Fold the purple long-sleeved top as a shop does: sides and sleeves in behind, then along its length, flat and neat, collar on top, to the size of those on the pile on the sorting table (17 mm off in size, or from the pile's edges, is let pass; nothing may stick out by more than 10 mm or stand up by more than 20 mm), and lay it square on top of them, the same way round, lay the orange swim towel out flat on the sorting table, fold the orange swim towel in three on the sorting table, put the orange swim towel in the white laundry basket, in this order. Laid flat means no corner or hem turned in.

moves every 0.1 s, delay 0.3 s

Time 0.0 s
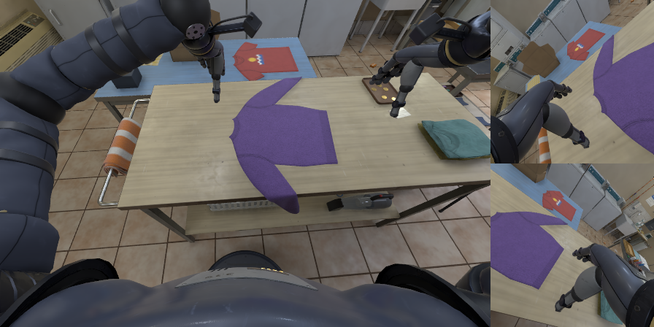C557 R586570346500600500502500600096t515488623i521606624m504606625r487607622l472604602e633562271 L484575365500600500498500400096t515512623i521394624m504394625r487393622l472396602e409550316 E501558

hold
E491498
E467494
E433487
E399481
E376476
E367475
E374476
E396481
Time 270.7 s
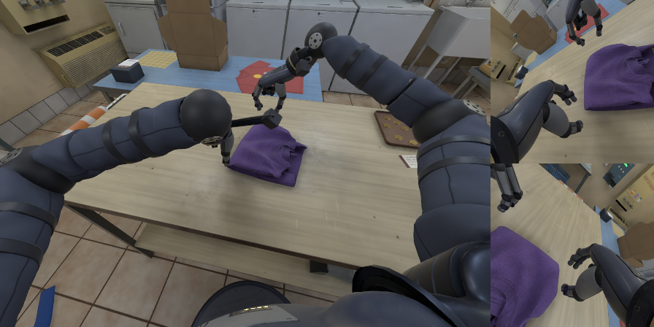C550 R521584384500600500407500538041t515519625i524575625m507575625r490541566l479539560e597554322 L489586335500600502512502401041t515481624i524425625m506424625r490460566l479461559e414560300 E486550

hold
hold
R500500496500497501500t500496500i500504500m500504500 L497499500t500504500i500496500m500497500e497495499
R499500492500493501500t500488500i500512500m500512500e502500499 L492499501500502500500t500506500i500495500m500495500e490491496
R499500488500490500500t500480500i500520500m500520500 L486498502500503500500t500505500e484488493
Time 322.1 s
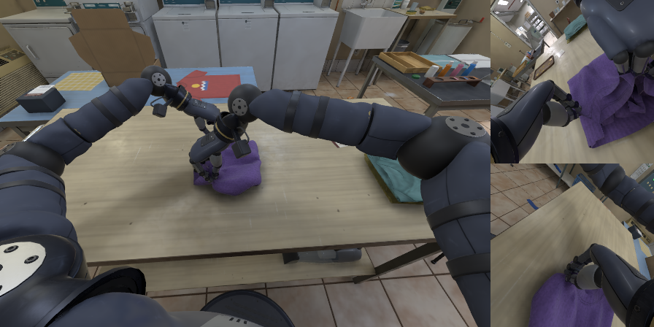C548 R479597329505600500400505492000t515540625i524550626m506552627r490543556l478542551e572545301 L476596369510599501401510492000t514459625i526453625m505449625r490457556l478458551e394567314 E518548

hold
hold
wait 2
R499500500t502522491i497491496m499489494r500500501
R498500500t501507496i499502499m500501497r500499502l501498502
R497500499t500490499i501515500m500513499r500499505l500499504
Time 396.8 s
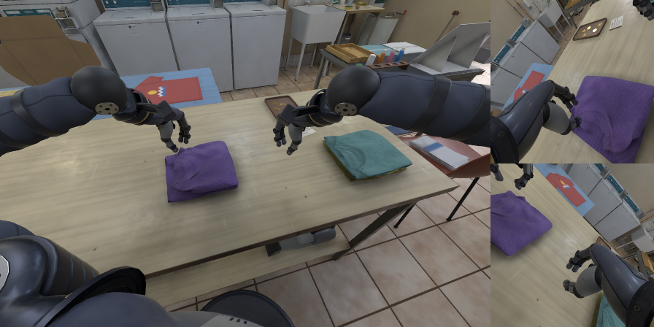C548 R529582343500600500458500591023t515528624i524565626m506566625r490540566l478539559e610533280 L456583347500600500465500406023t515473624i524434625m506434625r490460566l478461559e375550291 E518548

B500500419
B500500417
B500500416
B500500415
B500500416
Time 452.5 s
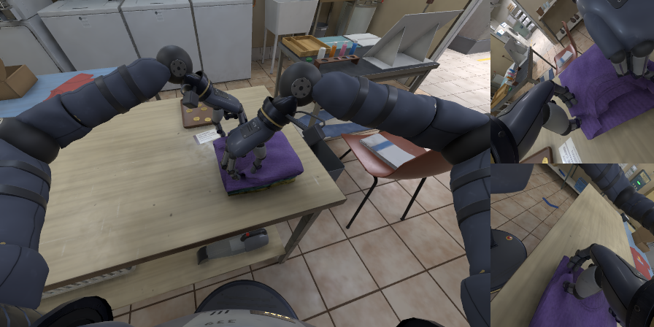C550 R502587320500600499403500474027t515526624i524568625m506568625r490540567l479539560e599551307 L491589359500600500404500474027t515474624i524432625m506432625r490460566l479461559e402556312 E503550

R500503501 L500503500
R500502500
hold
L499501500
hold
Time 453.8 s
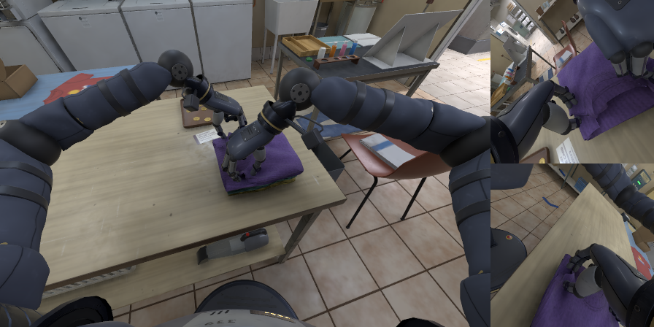C550 R502590320500600500403500474026t515526625i524567625m506567625r490540567l479539560e599552307 L491591359500600499404500474025t515473624i524433625m506433625r490460566l479461559e402557312 E503550

Rt500506500i500495500m500495500 Lt500496500i500506500m500505500
Rt500506500i500495500m500495500 Lt500496500i500507500m500505500
Rt500506500i500495500m500495500 Lt500495500i500507499m500505500
Rt500506500i500494500m500494500 Lt500495500i500508499m500505500
Rt500508500i500494500m500494500 Lt500495500i499508499m500506500
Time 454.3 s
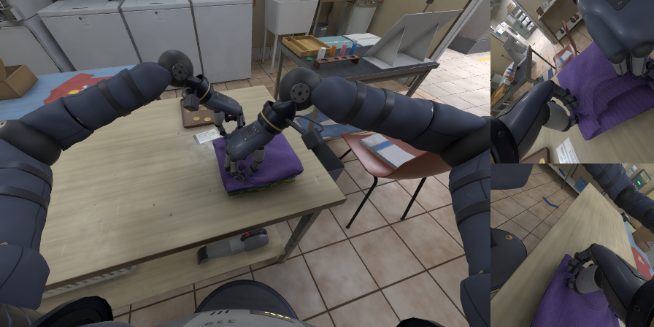C550 R502590320500600500403500474009t515535625i524558625m506559625r490540567l479539560e599552307 L491591359500600499404500474010t515466624i524440626m506441625r490460566l479461559e402557312 E503550

Rt500508499i500493499m500493499 Lt500495499m500506499
Rt500504498i499493498m500492498 Lt500493499i499506498m500507499
Rt500515495i498491497m499491496r500500499l500500499 Lt500492499
Rt501525492i496489496m498488494r500500497l500500498 Lt500490497i499505498m499504497
Rt502534488i495487494m498485492l501500497 Lt501482493i497509497m499508495r500500497l500500498
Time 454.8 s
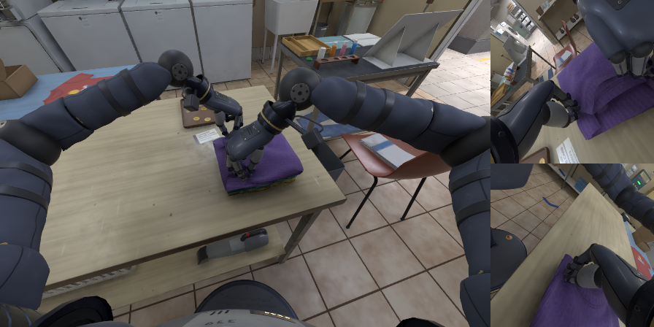C550 R502590320500600500403500474001t515538627i525553627m507554627r490540567l479539560e599552307 L491591359500600499404500474000t515462625i524449626m507448626r490460566l479461559e402557312 E503550

Rr500500497 Lt502474489i495513495m498512493l501500497
Rr500500497l501501497 Lr500500497
Rr500500497 L500501500r500500497l501499497
Rr500500497l500500498 Lr500500497
Rr500500497l500500498 Lt505476490r500500497l500500498
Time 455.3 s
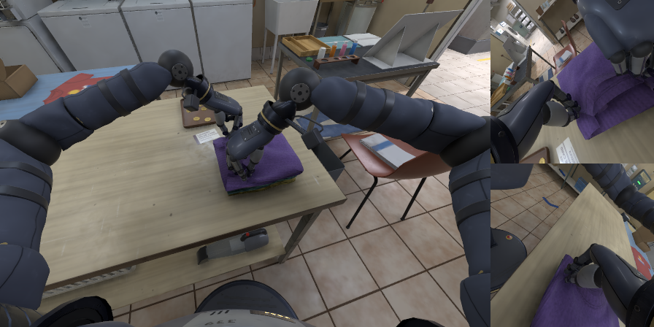C550 R502590320500600500403500474000t514538626i524552626m504553628r490540564l479539557e599552307 L490591359500600499404500474000t514460625i524450626m505449626r490460564l479461558e402557312 E503550

Rl500500498 Lr500500497l500500498
Rr500501497l500501498 L500501500l500500498
Lr500499498l500499498
Rl500501499 Lr500499498l500499498
Rr499501499l500501499
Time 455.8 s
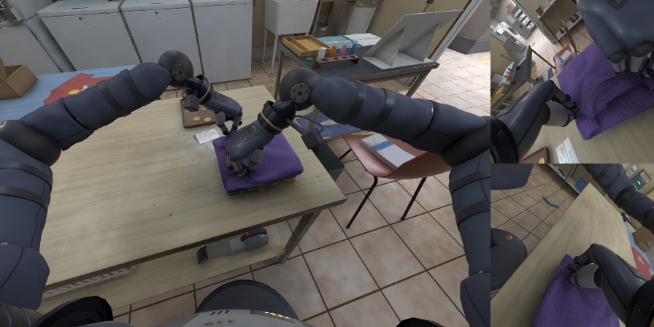C550 R502590320500600500403500474000t514538626i524552626m504553628r490540559l479540553e599552307 L491591359500600499403500474000t513460625i522451625m502451625r490460559l479460554e402557312 E503550

Lr500499499l500499499
Rr500501499l500501499
Rr500502499 Lr499499499
Lr499499499
Lr499499499
hold
Lr500499500
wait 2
R500498500 L500498500
R500496500 L500496500
R500495500 L500494500
R500495500 L500494500
R500495500 L500494500
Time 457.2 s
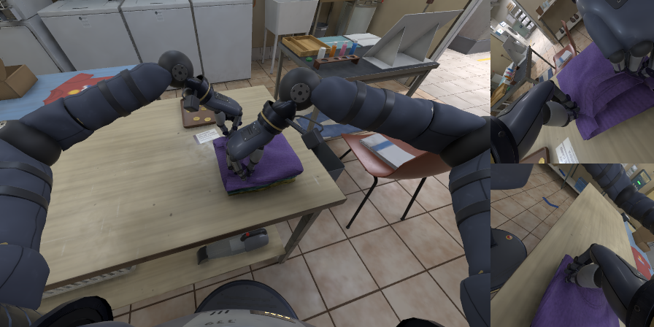C550 R502589320500600500403500474000t514538626i524552626m504553628r490543556l478542551e599552307 L490591358500600499404500474000t513460625i522451625m502451625r490457556l478458551e402557311 E503550

R500496500 L500494500
R500497500 L500496500
hold
hold
hold
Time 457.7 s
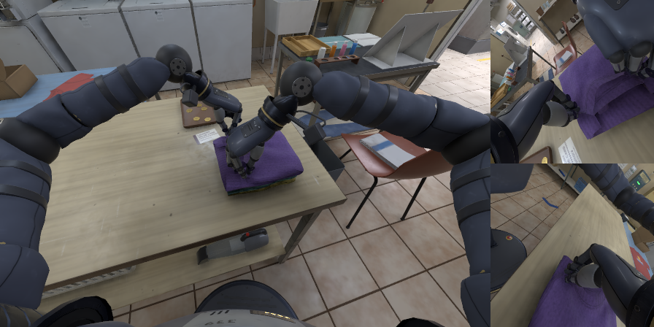C550 R502587320500600500403500474000t514538626i524552626m504553628r490543556l478542551e599551307 L490588358500600499404500474000t513460625i522451625m502451625r490457556l478458551e402556312 E503550

R499499500 L500499500
L499498499
R498497499 L498497499
R498497499 L498496499
R497496499 L498495499
R497496499 L497496499
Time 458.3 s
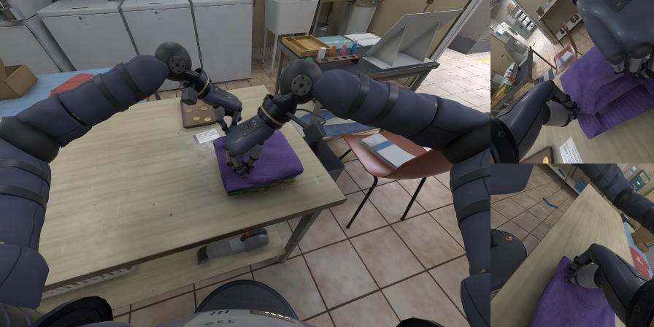C550 R501586321500600500403500474000t514538626i524552626m504553628r490543556l478542551e598551307 L490587358500600499403500474000t513460625i522451625m502451625r490457556l478458551e402555312 E503550

R497496499501500500500 L497496499501500500500
R497497499 L497496500
R497497498 L498495500
R498497498 L498496499
R499497499 L498497499
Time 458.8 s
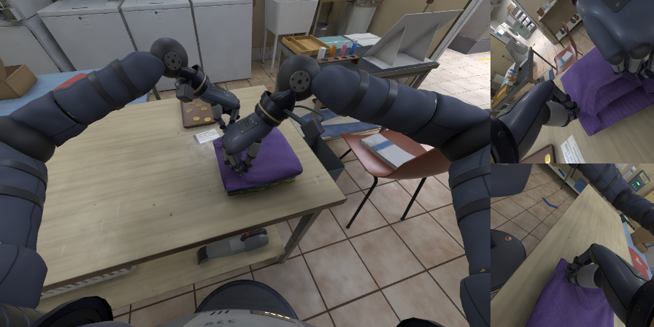C550 R500584320500600500403500474000t514538626i524552626m504553628r490543556l478542551e597550307 L489585358500600500403500474000t513460625i522451625m502451625r490457556l478458551e401555311 E503550

R499498500 L498497500
R499499500 L499498500
hold
hold
hold
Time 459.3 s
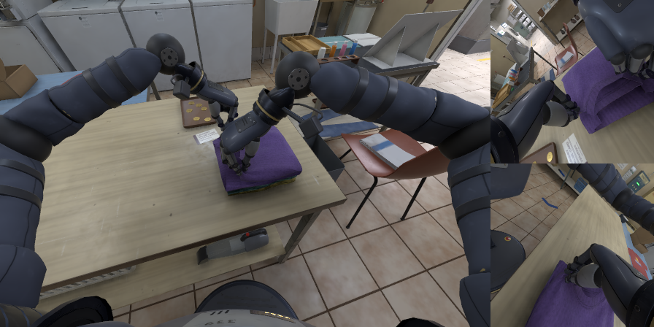C550 R499583320500600500403500474000t514538626i524552626m504553628r490543556l478542551e597549308 L488583358500600500403500474000t513460625i522451625m502451625r490457556l478458551e401554311 E503550

hold
R499499499 L499500499
R497500499 L498500499
R495500499 L496500498
R495501499500499499500 L495501498
R495501499 L496502498
R496501499 L496502498
R497502500 L497502499
R498503499 L497503499
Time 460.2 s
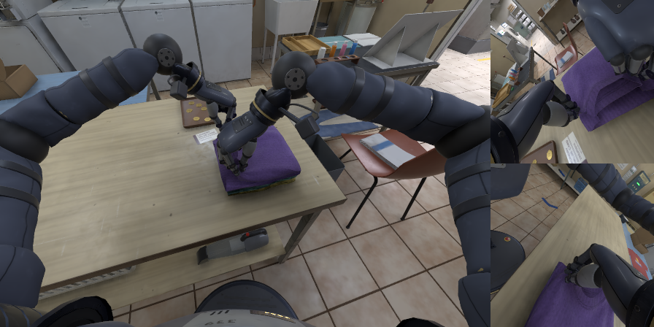C550 R498583319500600500404500474000t514538626i524552626m504553628r490543556l478542551e595549309 L487583357500600500404500474000t513460625i522451625m502451625r490457556l478458551e399554310 E503550

R498504499 L498504499
R498505499 L498505499e497498498
R498505500 L499504500
R499503499 L499502500
hold
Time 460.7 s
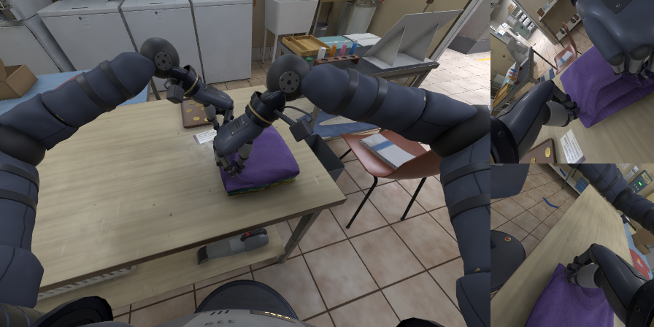C550 R496584319501600500404501473000t514538626i524552626m504553628r490543556l478542551e593549309 L485585357500600500403500474000t513460625i522451625m502451625r490457556l478458551e398555309 E503550

R500500500
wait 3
R500501500 L500501500
R500503500 L500503500
R500504500499501500500 L500505500
R500505499 L500505500499500500500
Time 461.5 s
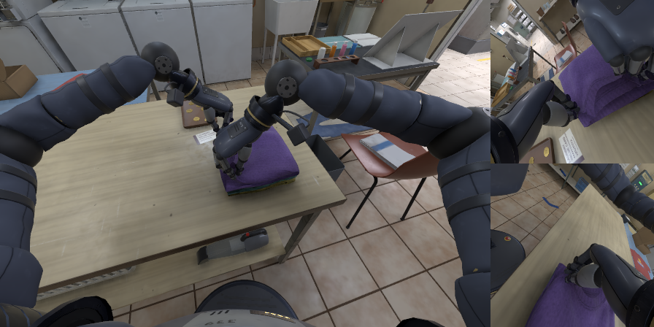C550 R495586319501600500404501473000t514538626i524552626m504553628r490543556l478542551e593550309 L484586357500600500403500474000t513460625i522451625m502451625r490457556l478458551e397555308 E503550

R500506500 L500505500
R500506500500500501500 L500505499
R500504500 L500504499
R500503499 L499503500
hold
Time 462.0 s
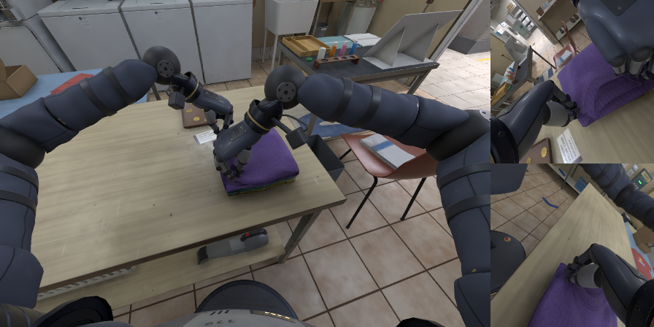C550 R495588319501600499404500474000t514538626i524552626m504553628r490543556l478542551e593551309 L484589357500600499403500474000t513460625i522451625m502451625r490457556l478458551e397556308 E503550

hold
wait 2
R499500500t503529489i497486494m501485491 Lt505478491i498511496m503509495
R499499500t502516494i499495497m502494494r500499502l500499501 Lt504489495i500502498m504501497r500502502l501501502
R499499500t501498498i500508500m502507498r500498507l501498505 L499499499t503505499i502489501m504489500r500501504l501502506
R499499500t499489498i499514500m499512497r500498506l501498508e499494501 Lt502512499i501484501m501483500r500502508
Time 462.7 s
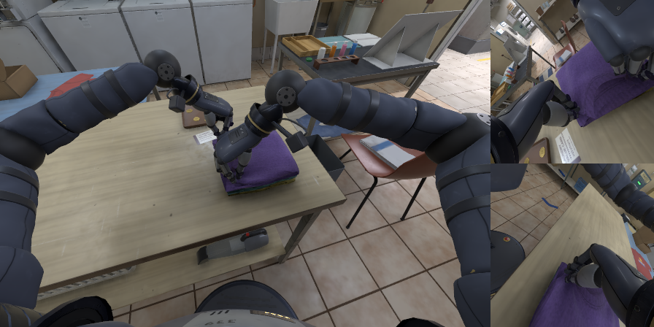C550 R495590319500600499403500474000t514538626i524552626m504553628r490543556l478542551e594552309 L484590356500600499403500474000t513460625i522451625m502451625r490457556l478458551e397557308 E503550

R498499499t500487498i499514499m499512499e499496500 L499499500t501515500i500483499m501484501r500501505
Rt500489499i499508499r500500502l500499504 L499499500t500510501i500489499m501491501r500500502l500500502
Rt500496500m500502501r500500502 L499499499i500496499m501498500r500500502l500500502
R499500500r500500502 L499500499
R499498500m500499500r500500502 L499498500i500501500r500500502
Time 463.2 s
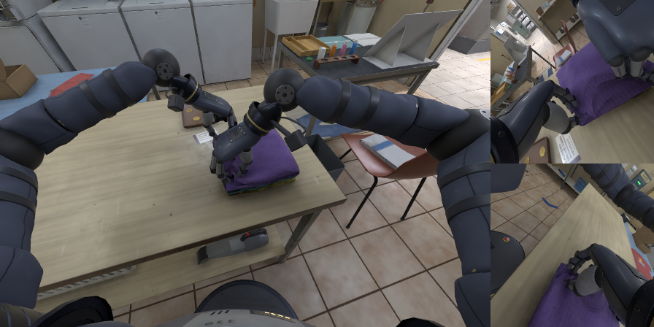C550 R495589319500600499403500474022t515529624i524566625m506566625r490540562l479539558e594551309 L484589356500600499403500474022t515471624i523435625m506434625r490460563l479460557e397556308 E503550

R499496500r500500502 L500496500r500500502l500500501
R500495500 L500495500
R500495499 L500495499
R500495500 L500495500
R500495500 L500495500
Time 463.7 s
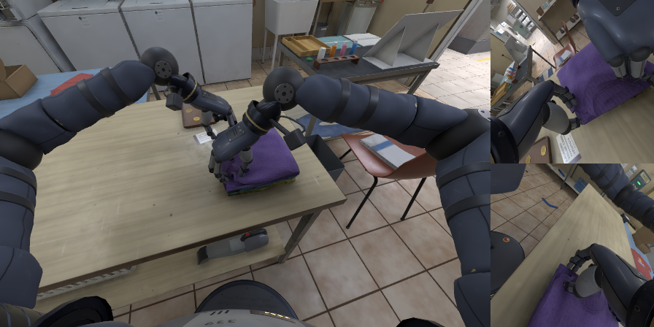C550 R494588319500600499403500474024t515527624i523567625m506566626r490540565l479539559e593551310 L483589356500600499404500474025t515473625i523434625m506434625r490459565l479461559e397556308 E503550

hold
hold
hold
R502491499 L500497500
R504482499 L500494500
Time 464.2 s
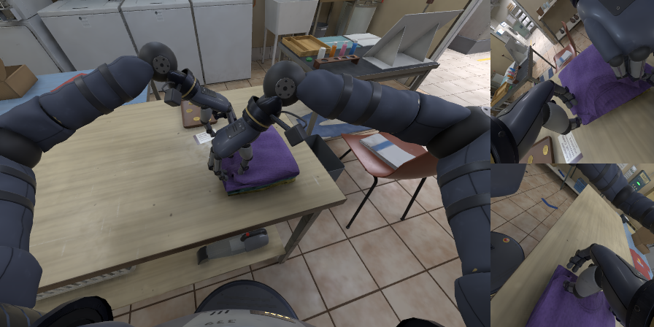C550 R494586319500600500403500474024t515527624i523567625m506566625r490540566l479539559e593550310 L483587356500600499403500474025t515473625i523434625m506434625r490459566l478461559e397555308 E503550

R508477499 L500490500
R512478500501500499500 L499488501501500499500
R516482502 L499488502
R519488503e515494492 L499489502
R522491504e518495490 L500489503
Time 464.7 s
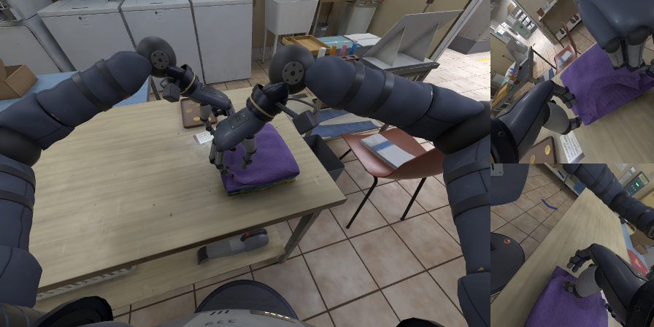C550 R496580318500600500403499474024t515527624i523567625m506566625r490540566l479539559e594547309 L483584356500600499403500474025t515473625i523434625m506434625r490459566l478461559e397554308 E503550

R526492504 L500488503
R530492505 L501489503
R533493506 L501489503
R536495507 L502489505
R539496507 L503489505
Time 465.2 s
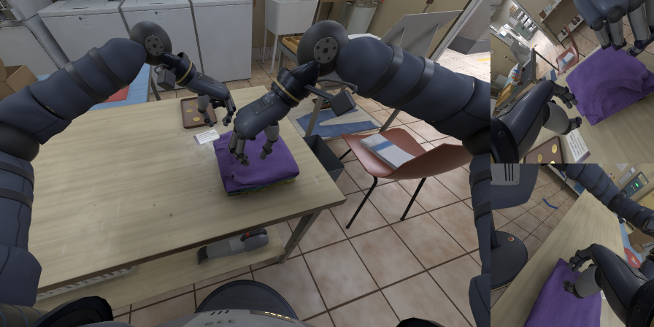C550 R508573320500600501403500474024t515527624i523567625m506566625r490540566l479539559e602544305 L483578358501600500403501474025t515473625i523434625m506434625r490459566l478461559e398552309 E503550

R543497508e525503479 L504490506
R545498509e524502478 L504491506
R538499507e518500482 L503492505
R527499505 L502494503
R513499503 L500497502
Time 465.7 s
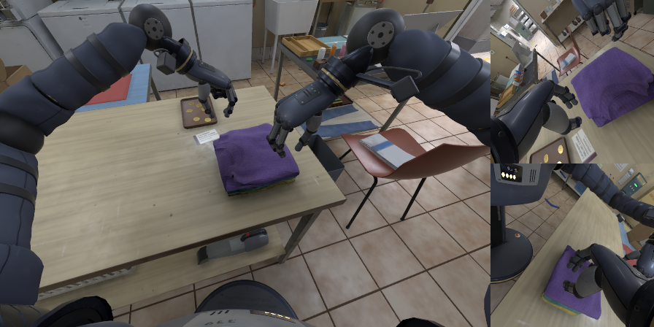C550 R529571324500600501403500474024t515527624i523567625m506566625r490540566l479539559e614546295 L484572361501600500403501474025t515473625i523434625m506434625r490459566l478461559e400550311 E503550

R503500501
hold
hold
R495501494t500496500i500504500m500505500 L505502504t500504499i500496500m500496500
R490503488500499500500t500487500i500513500m500513500 L511505509500498500500t500512499i500487500m500487500
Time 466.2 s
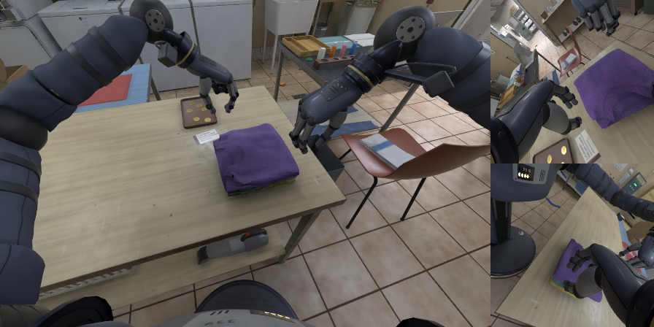C550 R539570326500600500403500474024t515527624i523567625m506566625r490540566l479539559e620547289 L485570362501600500403501474025t515473625i523434625m506434625r490459566l478461559e402548312 E503550

R485506483499498500500t500480500i500520500m500521500 L516509514500497501500t500520500i500479500m500480500
R482509480499497500500t500483500 L517511517500497501500t500517500m500483500
R481512480500497500500i500509500 L518512516500497500500
R483513482500497501500 L516514514500497500500
R485514485500497501500 L514515511500497500500e513502506
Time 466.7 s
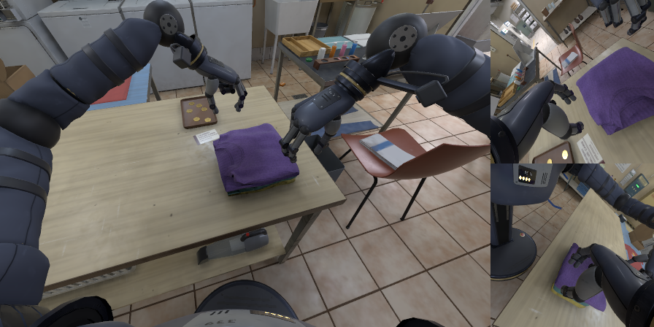C550 R534572320501600500404501472055t515512625i523583625m506583626r490540566l479539559e619547290 L490573366500600500404500471055t515488624i523418625m506418625r490459566l478461559e406549314 E503550

R487516489500497500500 L513516508501497500500e509502505
R490517494500498500500 L511517505501497500500
R492519496 L510520503
R493522498 L508522503
R493524498500499500500e498509502 L507524502
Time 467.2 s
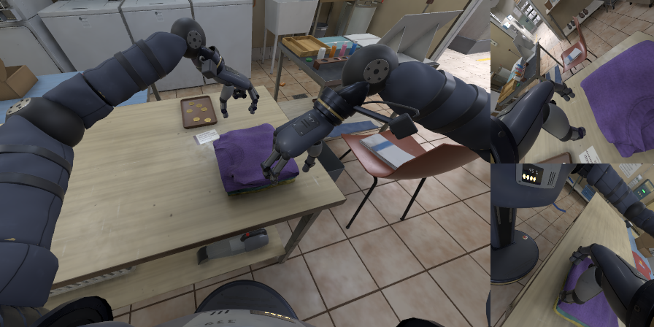C550 R526580313501600500406500466067t515505624i523588625m506588625r490540566l479539559e617550293 L498581372500600500406500466067t515494624i523412625m506412625r490459566l478461559e414550318 E503550

R494526498e500509500 L506525501
R496527499e500512499 L505526501
R498523499e501511498 L504520500
R499517499e500509499 L502516500
R500508500e501503499 L500508500
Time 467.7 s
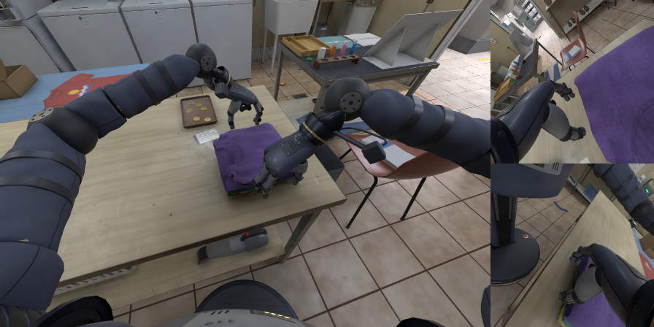C550 R523591312500600500406500466067t515505624i523588625m506588625r490540566l479539559e616555294 L501592374500600500406499465067t515494624i523412625m506412625r490459566l478461559e417556319 E503550

hold
hold
hold
R500500500
R500500501 L501500499
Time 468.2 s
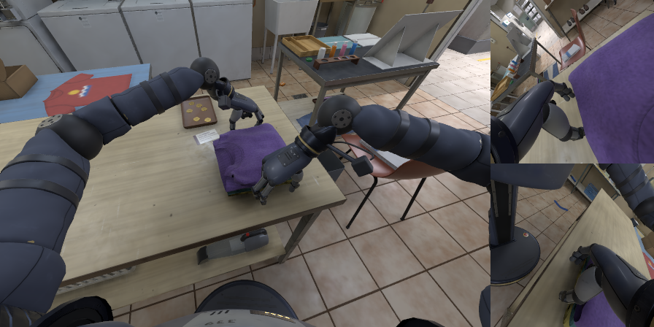C550 R522599311500600500406500466067t515505624i523588625m506588625r490540566l479539559e616559293 L503599374500600500406500465067t515494624i523412625m506412625r490459566l478461559e418559319 E503550

R499500502 L501499498
R499500502
R499500502 L500500498
R499500502 L500500497
R499500502 L501500497
R500500502 L501500498
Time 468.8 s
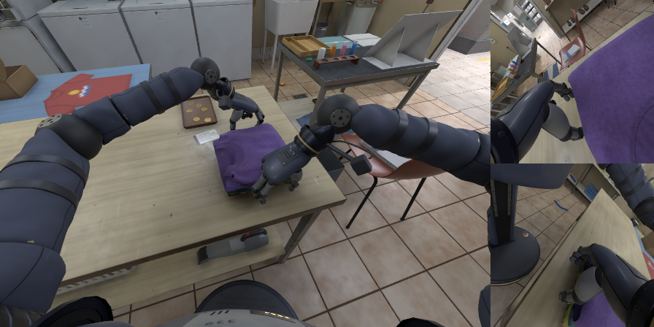C550 R522599312500600500406500466067t515505624i523588625m506588625r490540566l479539559e615559294 L503599373500600500406500465067t515494624i523412625m506412625r490459566l478461559e418559319 E503550

R500500502 L501500498
R499500502 L501500497
R499500502
R499500502 L500500498
R499499502 L500500498
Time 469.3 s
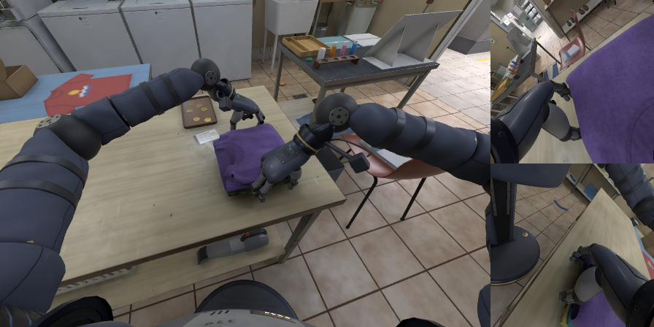C550 R521599313500600500406500466067t515505624i523588625m506588625r490540566l479539559e615559294 L503599372500600500406500465067t515494624i523412625m506412625r490459566l478461559e417559318 E503550

R499499503 L501500497
hold
R500500502 L501500498
R500500502 L501499497
R499500502 L501499497
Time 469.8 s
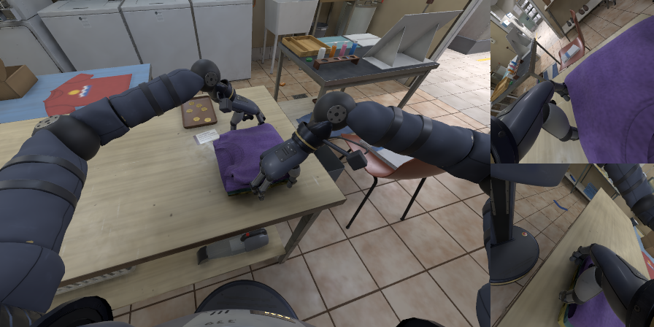C550 R521599315500600500406500466067t515505624i523588625m506588625r490540566l479539559e614559295 L503599371500600500406500465067t515494624i523412625m506412625r490459566l478461559e417559318 E503550

R499500502 L500500498
R499500502 L500500498
R499500502 L501500498
R499500503 L501500497
L501500497
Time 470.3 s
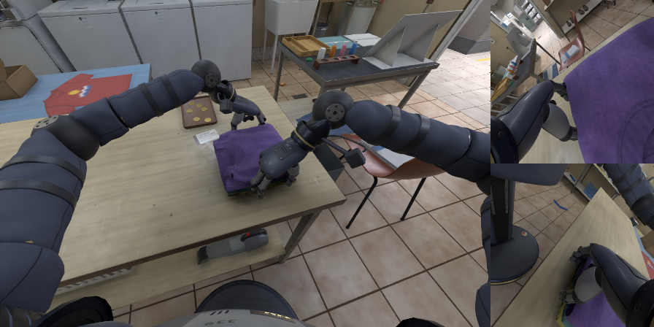C550 R521599316500600500406500466067t515505624i523588625m506588625r490540566l479539559e613559295 L504599370500600500406500465067t515494624i523412625m506412625r490459566l478461559e416559318 E503550

R499500503 L500500498
R499500503 L500500498
R499500503 L501500498
R500500500 L500500501
hold
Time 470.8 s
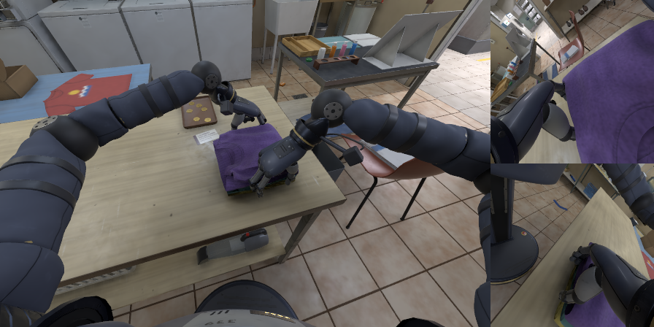C550 R520599317500600500406500465067t515505624i523588625m507588625r490540566l479539559e613559296 L504599368500600500406500465067t515494624i523412625m506412625r490459566l478461559e416559318 E503550

hold
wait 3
R501500497 L499500503
R502500493 L498499506
R503499490 L498499509
R503498490 L498498510
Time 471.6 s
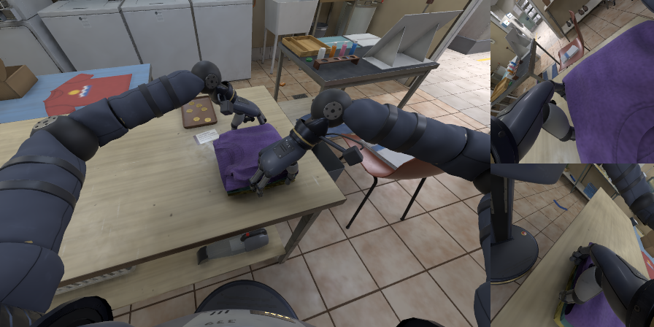C550 R520599317500600500406500465067t515505624i523588625m507588625r490540566l479539559e613559296 L504599368500600500406500465067t515494624i523412625m506412625r490459566l478461559e416559318 E503550

R502496491 L498497507500501500500
R501495493500501501500 L498495505
R501492495 L499491503
R501490497500500500500 L500488502
R501490498 L500489501
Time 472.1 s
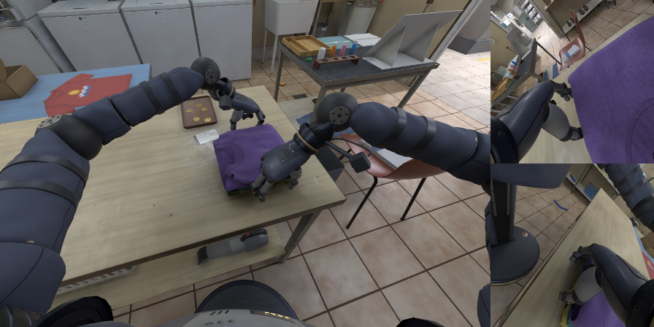C550 R521598313500600500406500466067t515505624i523588625m506588625r490540566l479539559e615559294 L503598372500600500406500466067t515494624i523412625m506412625r490459566l478461559e417559319 E503550

R500492499 L499492500
L499495500
L500498500
hold
hold
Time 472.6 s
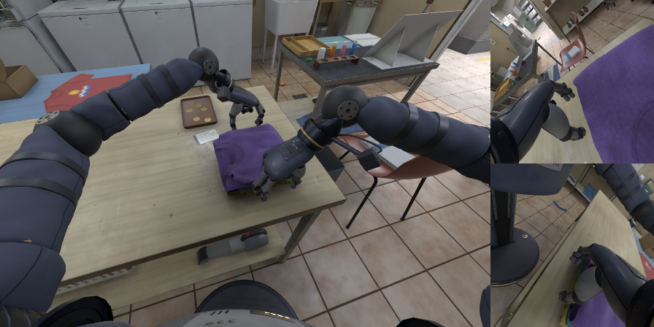C550 R522593311500600500406500466067t515505624i523588625m506588625r490540566l479539559e616557293 L503593373500600500406500466067t515494624i523412625m506412625r490459566l478461559e418557319 E503550

R503499502 L505501500
R506499505 L511501500500499500500
R508500507500499500500 L514501500
R508501507 L513500500
R505500505 L507500500
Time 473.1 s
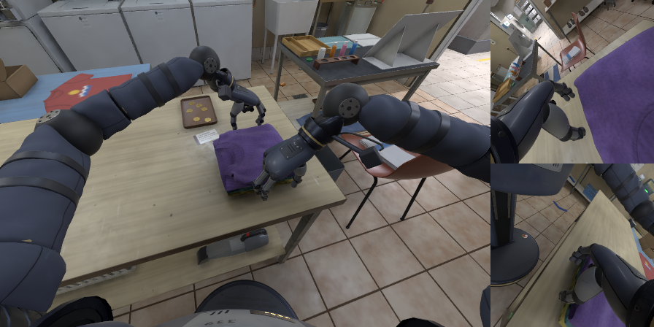C550 R523593312500600500406500466067t515505624i523588625m506588625r490540566l479539559e616557293 L504593374500600500406500466067t515494624i523412625m506412625r490459566l478461559e419557319 E503550

L502500499
hold
hold
hold
R500500501 L501500499
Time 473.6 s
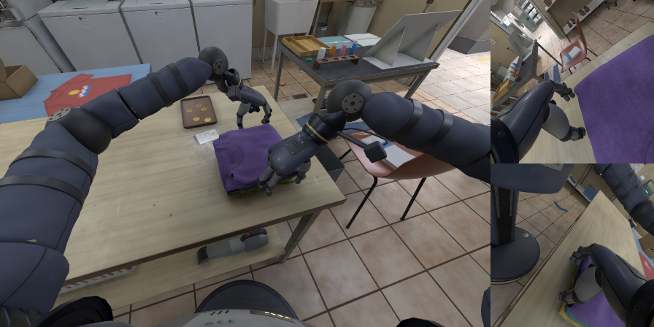C550 R525593314500600500406500465067t515505624i523588625m506588625r490540566l479539559e617557292 L508593373500600500406500465067t515494624i523412625m506412625r490459566l478461559e422557320 E503550

R499500503 L501500497
R498500504 L501500496
R498500503 L500500496
R499500503 L501500496
R499500503 L501500496
R499500503 L501499496
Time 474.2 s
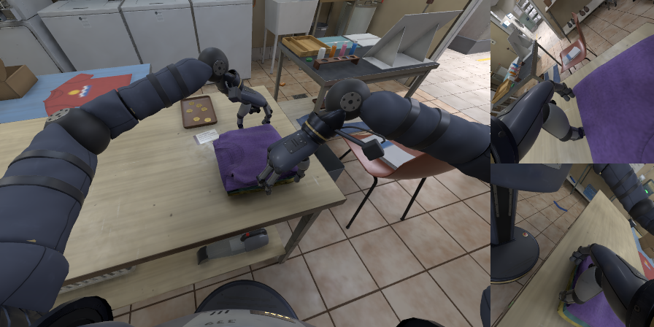C550 R525593315500600500406500465067t515505624i523588625m506588625r490540566l479539559e616557293 L509593372500600500406500465067t515494624i523412625m506412625r490459566l478461559e422557320 E503550

R499500504 L501499497
R499500504 L501500497
R499500503 L501500496
R499500503 L501500495
R499500503 L501500496
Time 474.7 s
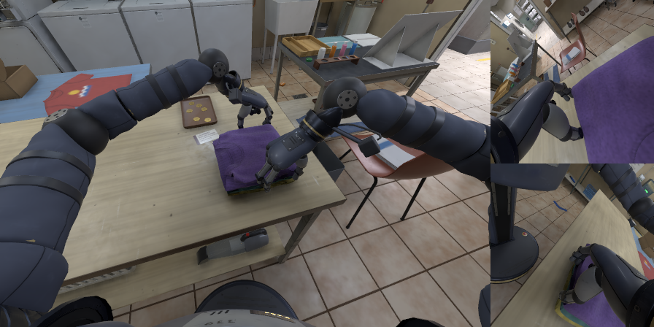C550 R524593317500600500406500465067t515505624i523588625m506588625r490540566l479539559e615557294 L509593371500600500406500465067t515494624i523412625m506412625r490459566l478461559e421557320 E503550

hold
R500500501
hold
hold
hold
